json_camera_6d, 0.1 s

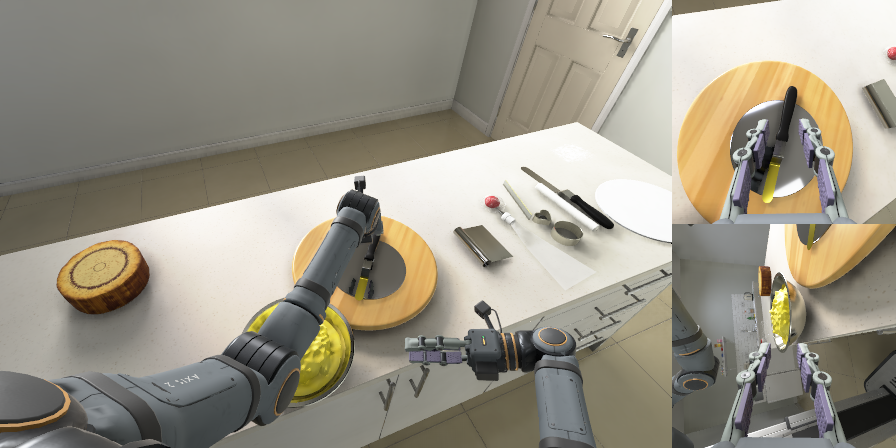R 156 243 673, -94 11 32, 30 71 64, 35. L 76 17 864, 15 18 97, 99 -10 -14, 40. Camera 1676, 0 -71 -70
{"right": {"position": [0.156, 0.243, 0.673], "rotation": [0.155, -0.700, 0.697, 0.297, 0.706, 0.643], "gripper": 0.035}, "left": {"position": [0.076, 0.017, 0.864], "rotation": [-0.074, -0.979, 0.192, 0.985, -0.102, -0.138], "gripper": 0.040}}

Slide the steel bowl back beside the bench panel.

{"right": {"position": [0.187, 0.237, 0.656], "rotation": [0.151, -0.700, 0.698, 0.289, 0.706, 0.646], "gripper": 0.035}, "left": {"position": [0.064, 0.015, 0.870], "rotation": [-0.322, -0.891, 0.320, 0.934, -0.354, -0.043], "gripper": 0.040}}
